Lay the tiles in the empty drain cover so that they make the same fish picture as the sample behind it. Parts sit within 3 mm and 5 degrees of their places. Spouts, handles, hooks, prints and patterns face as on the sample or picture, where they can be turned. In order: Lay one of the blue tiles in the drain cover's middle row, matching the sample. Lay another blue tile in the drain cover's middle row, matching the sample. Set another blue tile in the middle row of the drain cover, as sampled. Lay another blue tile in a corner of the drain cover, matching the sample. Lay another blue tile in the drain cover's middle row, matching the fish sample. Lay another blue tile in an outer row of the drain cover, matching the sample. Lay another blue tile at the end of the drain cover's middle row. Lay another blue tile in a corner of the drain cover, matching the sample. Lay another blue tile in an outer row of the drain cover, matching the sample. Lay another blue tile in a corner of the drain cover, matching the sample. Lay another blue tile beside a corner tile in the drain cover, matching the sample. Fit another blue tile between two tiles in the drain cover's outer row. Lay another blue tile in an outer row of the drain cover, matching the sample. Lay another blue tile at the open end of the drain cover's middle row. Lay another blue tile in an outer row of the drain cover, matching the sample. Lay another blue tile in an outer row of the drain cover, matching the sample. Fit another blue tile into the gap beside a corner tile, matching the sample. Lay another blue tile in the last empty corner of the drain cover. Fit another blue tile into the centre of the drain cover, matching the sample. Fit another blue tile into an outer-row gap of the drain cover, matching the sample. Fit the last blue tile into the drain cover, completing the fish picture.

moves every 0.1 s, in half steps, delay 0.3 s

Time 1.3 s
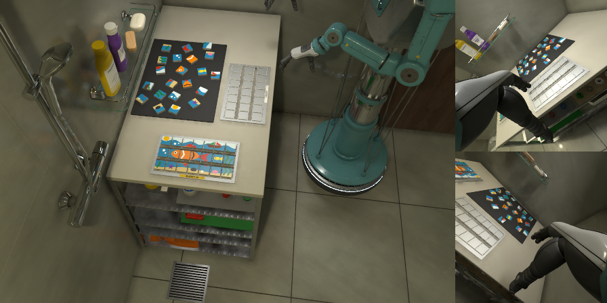C557 R553782610500600500400500510096t515488623i521606624m504606625e632741657 L566797538500600500600500490096t515512623i521394624m504394625e652754496

hold
R504514489500496504500t500506501i500494501m500494500 L507514496502500495500
R508534476501490511500t500511501i500489501m500488500 L520534490505498487500
R512560465499482516500t500511501i500488501m500488500 L535556485507496479500
R512580456498474519500t500512500i500488500m500488500 L547574482511496472500
R510594457495468518500t500512500i500489500m500488500 L553582481514496469500
R504600462492466515500t500512500i500489500m500488500 L557584479515496468500
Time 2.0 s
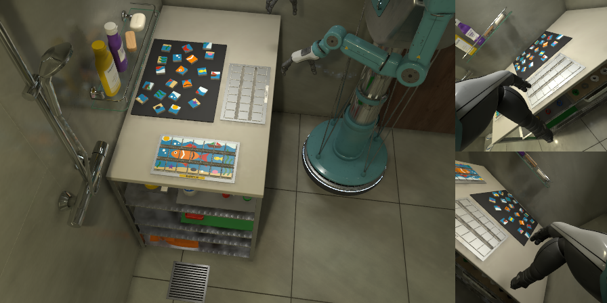C557 R554787607495600500400495505087t515496624i521597626m504598625e634743657 L569802536506600502599494491096t515512623i521394624m504394625e652754495

R496596469490464512500t500502500i500499500m500496500 L557584479515496468500
R489590474490464507500t500512500i500493500m500497500e473494486 L557584481518496469500
R484570472494464501500t500501500i500497500m500497500 L558584483520494472500
R481546469497462495500t500504500i500496500m500495500 L559584480523494475500
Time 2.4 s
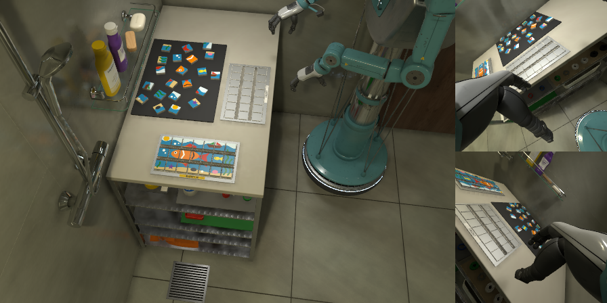C557 R555807598484599494403483483059t515510624i521583626m504584625e639746654 L581819533528595513596473492096t515512623i521394624m504394625e655753492

R480508463505466488500t500506499i500495499 L561586479525490479500
R481472456514472484500t501523496i500485498m500493499 L558586478527484482500
R489452454519480484500t500503500i500497500m500498500 L555576480523482489500
R496446460520486486500t500494501i500504501m500501500 L547560482517482494500
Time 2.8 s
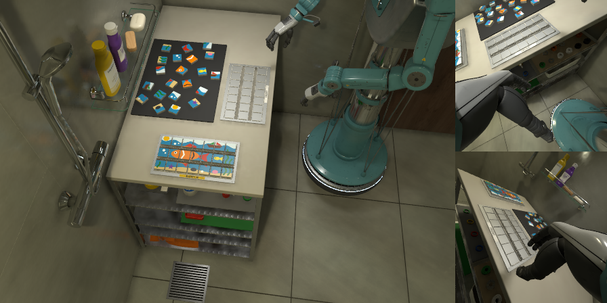C557 R552820591488598487411483458052t515513625i521580626m504580625e629743651 L594837529545584528589455490096t515512623i521394624m504394625e655753490

R500458473513492491500i500508501m500502501 L535538490510486497500
R501480488506496495500m500501500
R501496497t500498500
hold
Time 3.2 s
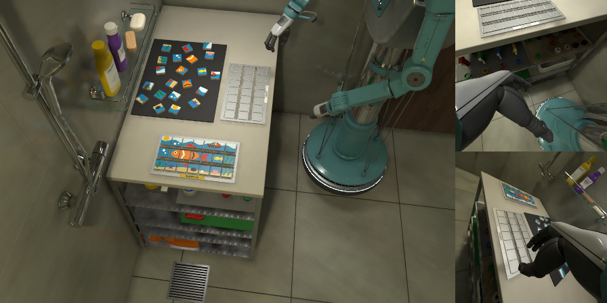C557 R550810583499600499417498445043t515519624i521576626m504578625e614733648 L605851526547575546586450494096t515512623i521394624m504394625e654753490

L500500500
B501500501
B508503510
B520508525
B533514540
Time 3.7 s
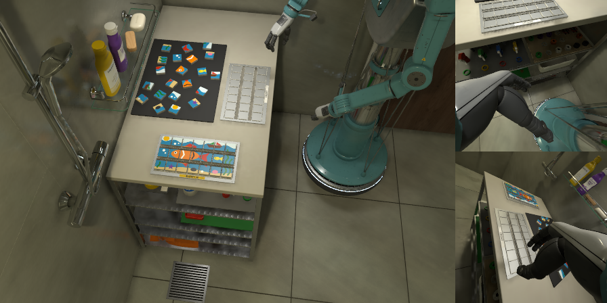C557 R551809582500600500417500444048t515516625i521578626m504578625e612731648 L606852526546575547586450495096t515512623i521394624m504394625e654753490

B543518553
B550521562
R499500498 B553523567
B553524567
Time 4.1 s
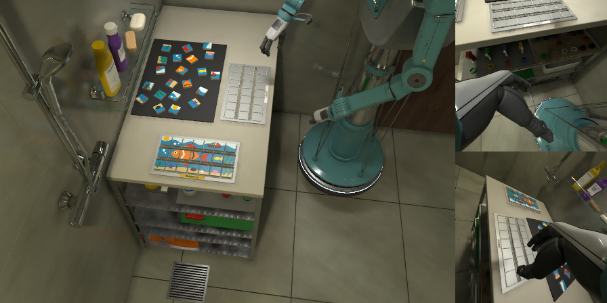C557 R543809572500600500421500439048t515516625i521578626m504578625e599731641 L602852520543575550587450501096t515512623i521394624m504394625e652753488

B550522563
B544519555
B534514543
B522509528
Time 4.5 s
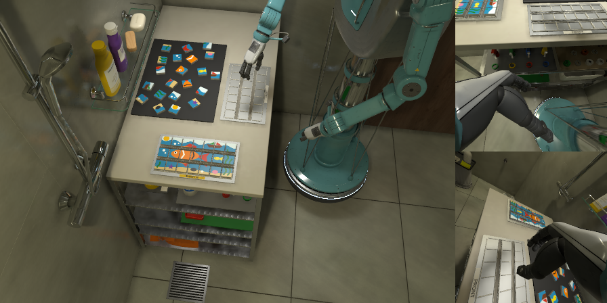C557 R520809539500600500435500424048t515516625i521578626m504578625e562731618 L588852500532575558585450518096t515512623i521394624m504394625e645753478

B509504512
hold
hold
hold
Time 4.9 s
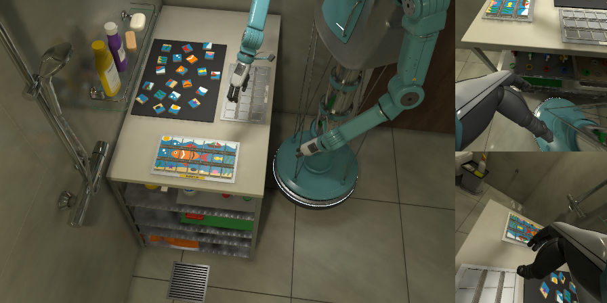C557 R509809514501600501446501416048t515516625i521578626m504578625e540731599 L582852484524575562581450529096t515512623i521394624m504394625e641753471

hold
hold
hold
hold
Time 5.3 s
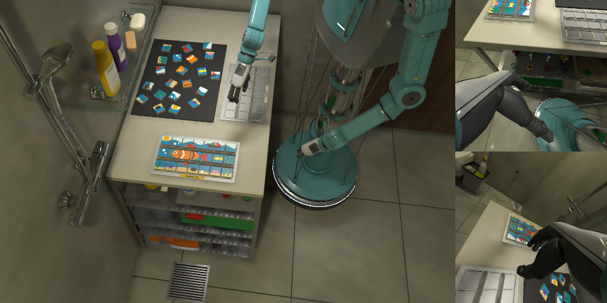C557 R510809514500600500446500416048t515516625i521578626m504578625e540731598 L583852485524575562582450529096t515512623i521394624m504394625e641753471

hold
hold
hold
L500502500
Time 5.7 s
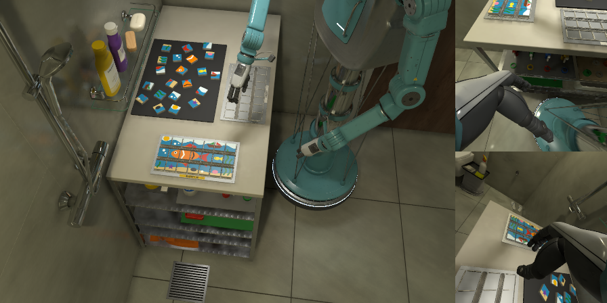C557 R509809514500600500446500416048t515516625i521578626m504578625e540731598 L582852484524575562581450529096t515512623i521394624m504394625e641753471

L500506500
R500498500e495506504 L500508500e500510500
Re495510507 L500510500e504514500
Re495512507 L500514500e504516500
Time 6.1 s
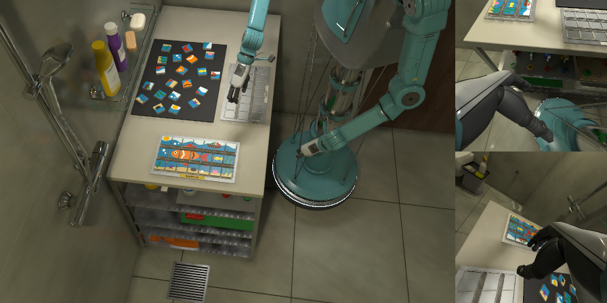C557 R509809514500600500446500416048t515516625i521578626m504578625e540731598 L582852484524575562581450529096t515512623i521394624m504394625e641753471

Re495512507 L500516500e502516499
Re493514508 L500520500e502520499
Re491514509 L500522500e502522499
Re491516509 L500524500e500524500
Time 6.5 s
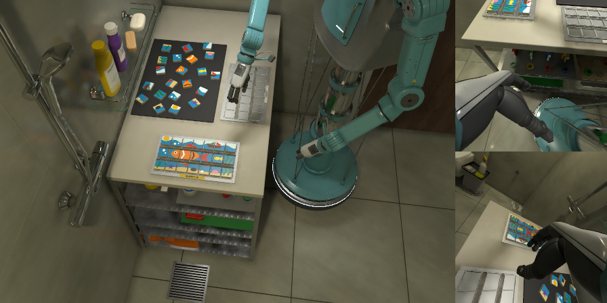C557 R509809514500600500446500416048t515516625i521578626m504578625e539733599 L582854484524575562581450529096t515512623i521394624m504394625e641755471

Re491518509 L500526500e500528500
Re489520510 L500530500e500530500
Re489522510 L500532500e502532499
Re489524510 L500534500e502534499
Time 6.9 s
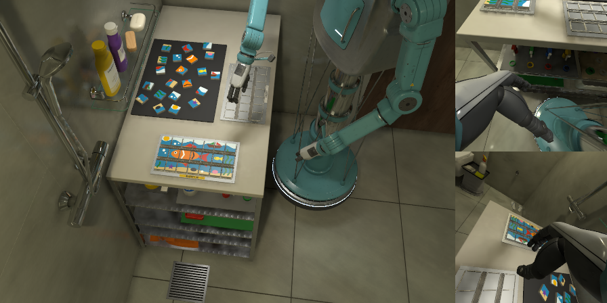C557 R509809514500600500446500416048t515516625i521578626m504578625e538736601 L582859484524575562581450529096t515512623i521394624m504394625e641760471

Re487524511 L500536500e502536499
Re487524509 L500538500e500538500
Re487526509 L500540500e500540500
Re487528509 L500542500e500542500
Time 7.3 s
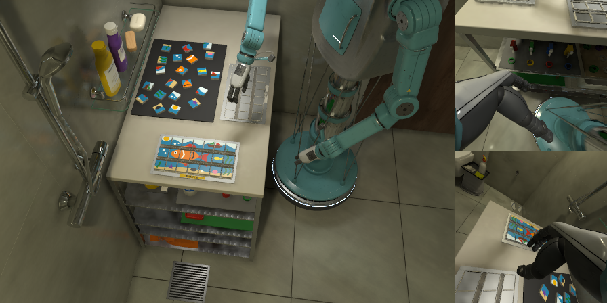C557 R509809514500600500446500416048t515516625i521578626m504578625e535741603 L582866484524575562581450529096t515512623i521394624m504394625e641767471

Re487528509 L500542500e499542498
Re486526507 L500544500e497542499
R500498500e485526505 L500546500e496542500
Re485528505 L500546500e496542500
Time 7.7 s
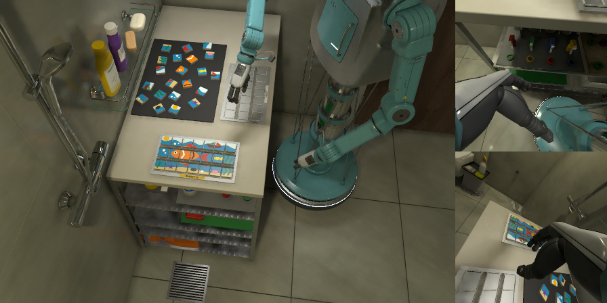C557 R509809514500600500446500416048t515516625i521578626m504578625e533746605 L582874484524575562581450529096t515512623i521394624m504394625e641775471

Re487528504 L500546500e496542500
Re486528503 L500548500e493542499
Re486526503 L500544500e497542499
Re485526501 L502542499e500542500
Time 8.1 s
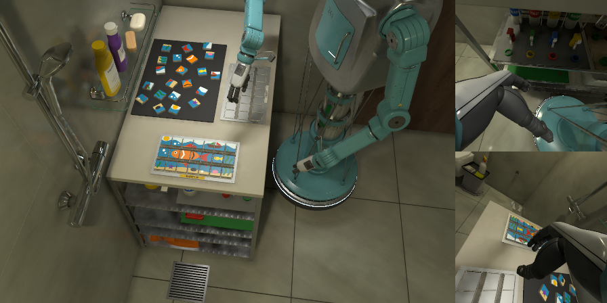C557 R509809514500600500446500416048t515516625i521578626m504578625e530752607 L582884484524575562581450529096t515512623i521394624m504394625e640784470

Re485526501 L502542499e502542499
Re485528501 L501542502e499542498
Re485526501 L500540500e501542497
Re484526499 L500542500e501542497
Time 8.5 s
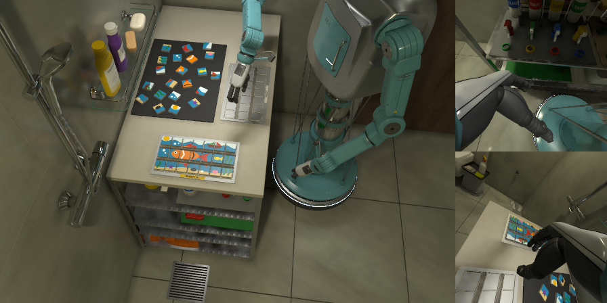C557 R509808514500600500446500416048t515516625i521578626m504578625e527758607 L582893484524575562581450529096t515512623i521394624m504394625e639793470

Re484528499 L500544500e499542498
Re483528497 L500542500e499542498
Re483526497 L499542498e499542498
Re482526495 L502542499e499542498
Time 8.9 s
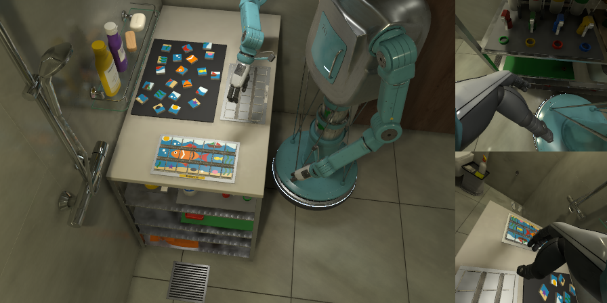C557 R509808514500600500446500416048t515516625i521578626m504578625e524764608 L583902484524575562581450529096t515512623i521394624m504394625e639802470

Re482526495 L500542500e499542498
Re482526495 L500542500e499542498
R500502500e482526495 L500542500e499542498
Re483526493 L500540500e501540497
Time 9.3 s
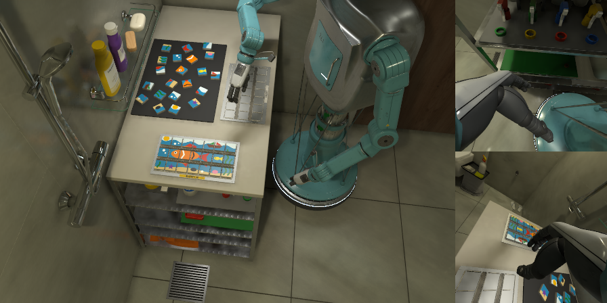C557 R509808514500600500446500416048t515516625i521578626m504578625e520769607 L583911484524575562581450529096t515512623i521394624m504394625e639810469

Re483526493 L500538500e503540496
Re482524491 L500536500e505540497
Re480524492 L500534500e507540496
Re482522491 L500530500e505536497
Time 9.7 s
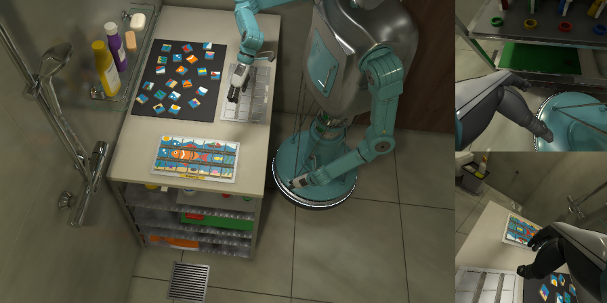C557 R509809514500600500446500416048t515516625i521578626m504578625e517775606 L583920484524575562581450529096t515512623i521394624m504394625e639819469

Re487518491 L500528500e501530497
Re488516493 L500526500e496524497
R500502500e490514494 L500526500e496522497
Re490512494 L500522500e497522499
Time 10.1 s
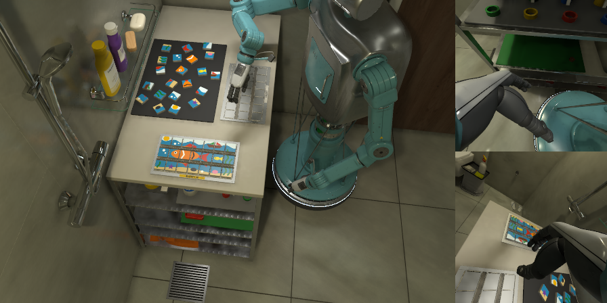C557 R509809514500600500446500416048t515516625i521578626m504578625e513780604 L583927484524575562581450529096t515512623i521394624m504394625e640827468

Re491512495 L500520500e499518498
R500502500e493510495 L501516502e499516498
Re494508496 L500514500e499512498
L500512500e499510498
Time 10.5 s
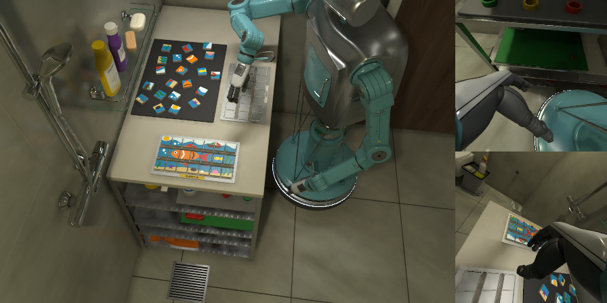C557 R509809514500600500446500416048t515516625i521578626m504578625e510783603 L583932484524575562581450529096t515512623i521394624m504394625e640832468

R500502500 L500508500e499508498
L500504500
L500502500
hold
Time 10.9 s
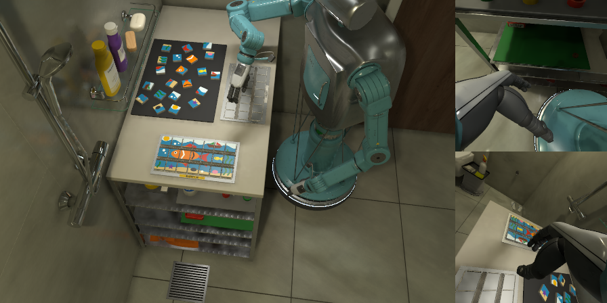C557 R509809514500600500446500416048t515516625i521578626m504578625e509785602 L582935484524575562581450529096t515512623i521394624m504394625e640835468

hold
R488512521500504500500
R475522544500508500500
R463522569500510500500
R454516583500510500500
